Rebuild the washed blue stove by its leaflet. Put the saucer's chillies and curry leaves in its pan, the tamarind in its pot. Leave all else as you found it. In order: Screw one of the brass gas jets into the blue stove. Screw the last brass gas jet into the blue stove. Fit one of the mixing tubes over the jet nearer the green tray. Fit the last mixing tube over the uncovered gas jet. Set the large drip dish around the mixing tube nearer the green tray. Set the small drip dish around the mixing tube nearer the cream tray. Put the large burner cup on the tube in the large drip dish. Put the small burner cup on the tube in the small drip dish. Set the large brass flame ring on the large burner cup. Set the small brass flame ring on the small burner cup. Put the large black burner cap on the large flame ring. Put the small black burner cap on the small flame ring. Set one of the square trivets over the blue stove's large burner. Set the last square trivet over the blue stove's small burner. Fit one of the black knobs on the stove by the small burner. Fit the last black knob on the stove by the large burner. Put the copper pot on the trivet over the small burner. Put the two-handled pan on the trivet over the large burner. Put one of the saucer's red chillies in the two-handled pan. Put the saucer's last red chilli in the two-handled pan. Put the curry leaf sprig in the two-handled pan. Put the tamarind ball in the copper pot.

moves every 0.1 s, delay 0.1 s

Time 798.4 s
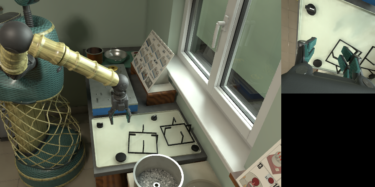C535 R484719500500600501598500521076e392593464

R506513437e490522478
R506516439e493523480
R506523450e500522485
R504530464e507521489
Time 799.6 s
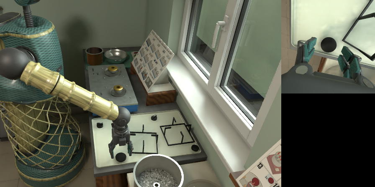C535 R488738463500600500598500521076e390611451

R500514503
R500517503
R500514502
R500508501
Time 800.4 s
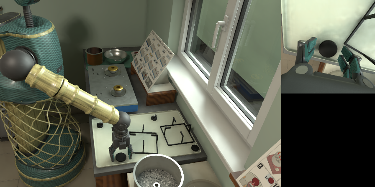C535 R488745464500600500598500521076e394613452

hold
R500499500
hold
hold
hold
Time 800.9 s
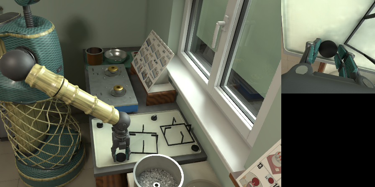C535 R488745464500600500598500520052e394613452

R500491501e495498498
R500480502e490493499
R499464507e486484502
R498452516e483476506
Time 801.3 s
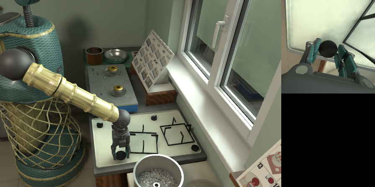C535 R487737464500600500598500520052e390610451

R496452531e487472511
R494461546e494472516
R493475556e502474520
R493485561e508477522
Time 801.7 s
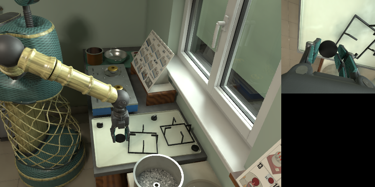C535 R486722479500600500598500520052e387601456

R492490564e512479524
R492491565e514479526
R491492564e515480527
R492491565e516481529
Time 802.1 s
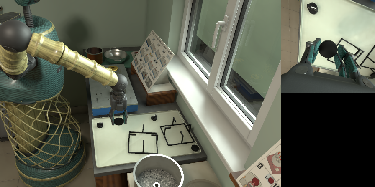C535 R482717509500600499598500520052e393589469

R491492564e516482531
R492492564e517483532
R492491564e517484533
R492491565e517484536
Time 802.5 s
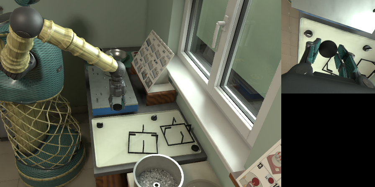C535 R478714532500600499598500520052e398583480

R491491565e516485538
R491491564e516486538
R492491564e516488540
R492492564e515489541
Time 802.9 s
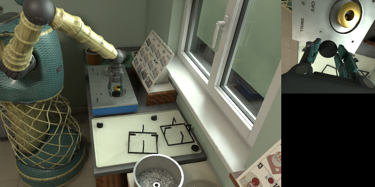C535 R474710562500600499598500520052e407574501

R492492565e514491542
R492492564e513492542
R491492565e513493543
R492491564e511494543
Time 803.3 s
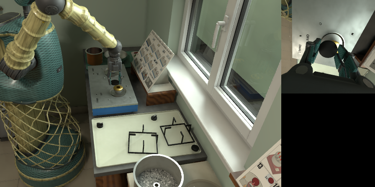C535 R471708586500600499598500520052e411571516

R492491564e510495543
R492492564e509497543
R491492564e508498544
R492492563
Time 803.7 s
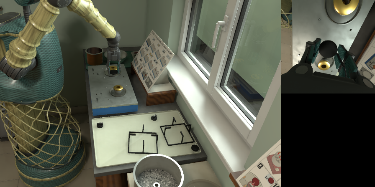C535 R467704613500600499598500520052e416569536

R491492563502500500500
R492495561e507504541
R494507549
R497519533
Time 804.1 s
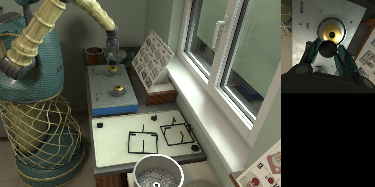C535 R463703641500600499598500520052e419570559

R499522517
R500519507
R500511501e507506503
Re504504499
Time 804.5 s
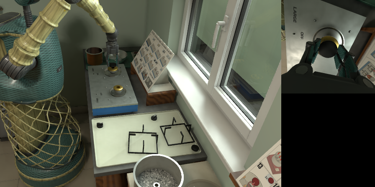C535 R463711645500600500598500520052e422573566

R500499500
hold
hold
hold
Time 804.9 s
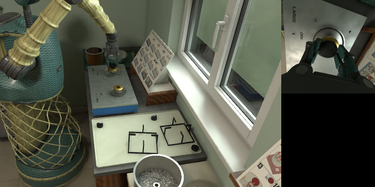C535 R463711645500600500598500520052e422573566

R501500500
R501502500
R501504500
R500505500
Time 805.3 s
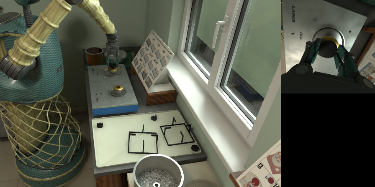C535 R463712645500600500598500520052e423574566

R500505500
R500505500
R500505500
R500504500
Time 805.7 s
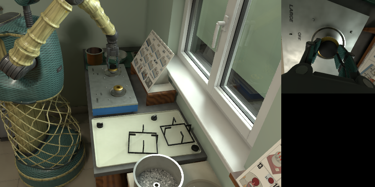C535 R463715645500600500598500520052e424575568

R500503500
hold
hold
R500500500
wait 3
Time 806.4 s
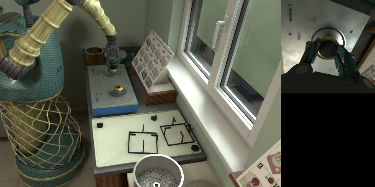C535 R463715645500600500598500520052e424575568

hold
hold
R500500500500500500513
hold
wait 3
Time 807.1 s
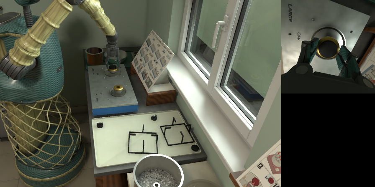C535 R463715645500600500598500520066e424575568

hold
R500491500
R500481498
R505470490500498499500
R511466480500495498482e489489469
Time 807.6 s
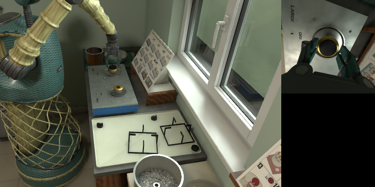C535 R464711645500600500598500520066e422573566

R520476465501490495500e494493458
R528490451501487493500e497497453
R531499444500485493500e498501453
R531502443499485492500e498503454
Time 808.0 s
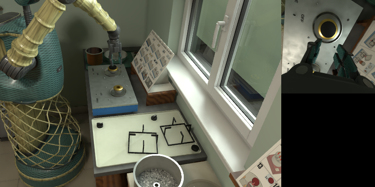C535 R471701631507600502594493533048e419569550

R532503443499485492500
R532502443499485492500
R532502443498485492500e494507456
R532502443498485491500e494509454
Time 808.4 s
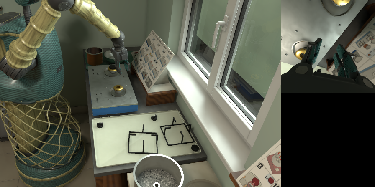C535 R485702607517599504583484553048e418572529

R531502443498486491500e494511456
R531502443497486491500e493512458
R532502443496486491500e492514458
R532502444496486491500e492516459
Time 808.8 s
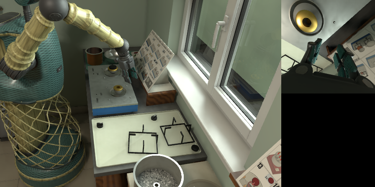C535 R499703582528596507567476570048e415577509

R532502444496486491500e491517459
R532502443495486491500e491519460
R531502443495487490500e491521461
R532501443495487490500
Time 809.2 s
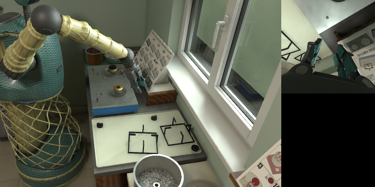C535 R512704558538592509547473584048e412585490

R531501444495487491500
R532502443494487491500e491527465
R532501443493487490500e491529466
R532501443493487490500e492530468
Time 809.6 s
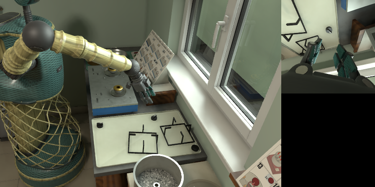C535 R526705534548587511526474593048e408596474

R532501444493488490500e493530470
R532502445493488490500e494532472
R534504445493488490500e497535475
R537507447493489490500e502538480
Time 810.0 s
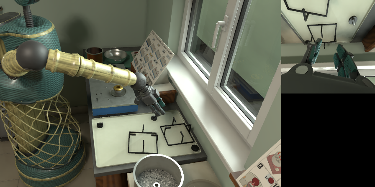C535 R539706509557581512504482598048e405610460

R540513452493491491500e510541486
R542519459493492491500e517543491
R541521470494493493500
R538523480496495494500
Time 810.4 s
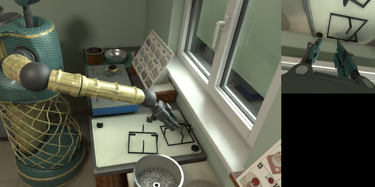C535 R558713486565574514486494599048e411633453

R536525488497497495500
R536527493498498496500
R535528498498498498500
R534529502499499498500e530536517
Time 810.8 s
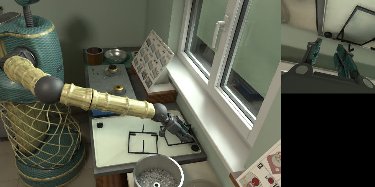C535 R573725480568571515480499598048e422647458

R527524505e523529515
R518517505e516518512
R510506505e509507508
Re503502503
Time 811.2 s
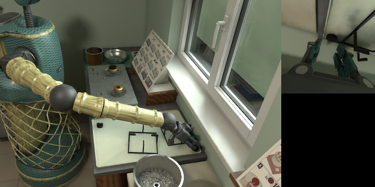C535 R583734481569571515479500598048e430656463

hold
hold
hold
hold
R500499502
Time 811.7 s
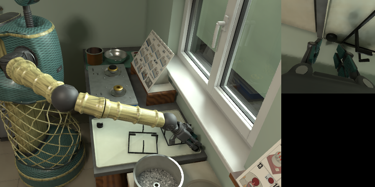C535 R584734481569570515479500598048e430656463

R500498502
hold
hold
hold
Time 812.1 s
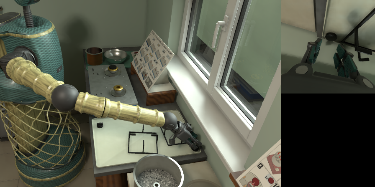C535 R584734482569570515479500598048e430656463

R501501501500500500460
R502503501
R503504502
R504503502
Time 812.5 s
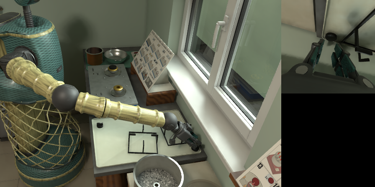C535 R584734482569570515479500598022e430657463

R504503502
R503504501
R503504501
R504504502
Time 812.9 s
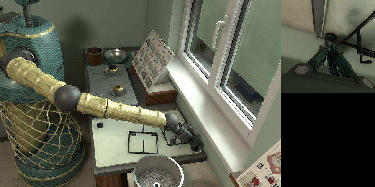C535 R586736483569571515479500598005e432658465

R504504502
R504503502
R504503502
R503502502
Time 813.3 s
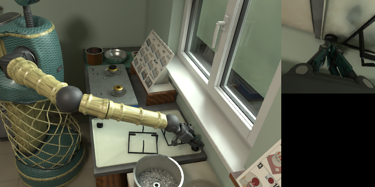C535 R587738483569570515479500598005e433660466

R503502501
R503502500
R502503501
R501502501
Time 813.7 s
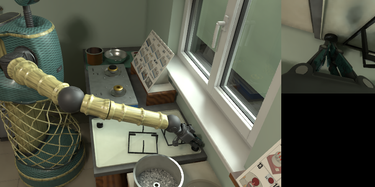C535 R589739483569570515479500598005e435662467

R500502501
R499502500
R500503500
R500500501
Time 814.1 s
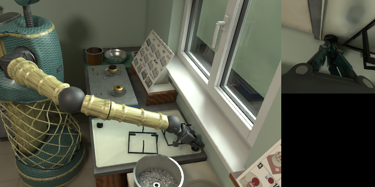C535 R589740483570570515479500598005e435662468

hold
hold
hold
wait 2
R500500500
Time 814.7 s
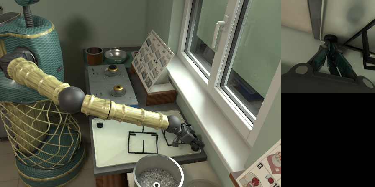C535 R589740484569570515479500598005e435662468

R499501500
R496501500
R492501499
R490501499
R490501499
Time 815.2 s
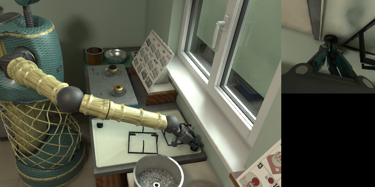C535 R586740483570570515479500598005e433660466

R489501499
R489501499
R489501499
R489501499
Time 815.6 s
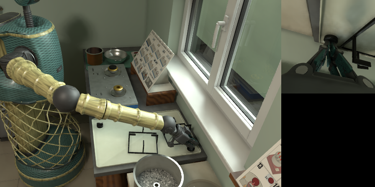C535 R582740483570570515479500598005e430657463

R489501499
R490501500
R490501499
R489501499
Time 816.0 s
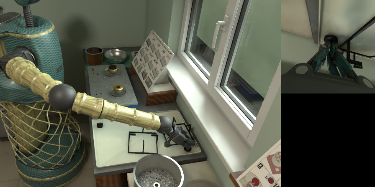C535 R578740482570570515479500598005e428655461

R489501499
R489501499
R489500499e492497493
R489500499
